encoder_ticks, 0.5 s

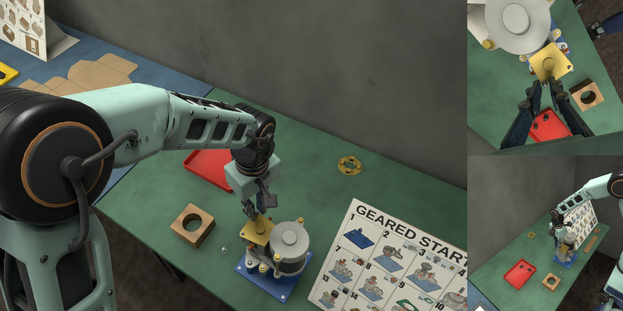R joints -29 24 -23 114 13 45 107, 456 73 1025, -1 0 -100, -95 32 1, 18. Torso joints 442. Base. Camera 163 -159 1719, 45 42 -79, 58 -81 -10
1719,2321,1786,3348,2198,2556,3264,18,442,0,0,2048

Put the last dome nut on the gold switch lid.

1726,2215,1842,3344,2112,2646,3000,22,442,0,0,2048
